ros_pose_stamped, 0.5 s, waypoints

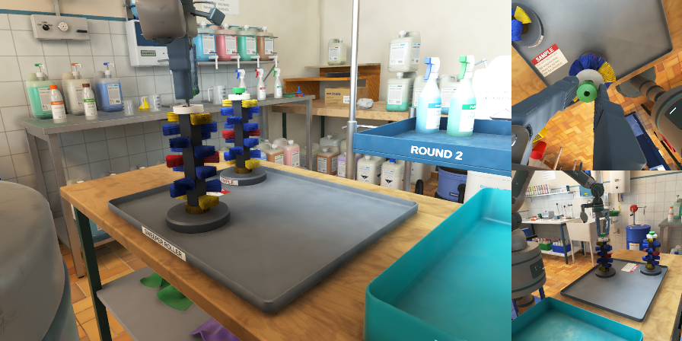R 562 96 272, 0 -2 -100, -94 -35 1, 30. Camera 15 -298 303, 87 41 -28, 41 -91 -4
pose: {position: {x: 0.5618, y: 0.0960, z: 0.2718}, orientation: {x: 0.821, y: -0.571, z: 0.003, w: 0.008}}
gripper: {position: 0.0305}

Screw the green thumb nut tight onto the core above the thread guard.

pose: {position: {x: 0.5612, y: 0.0987, z: 0.2694}, orientation: {x: 0.757, y: -0.654, z: 0.001, w: 0.008}}
gripper: {position: 0.0000}
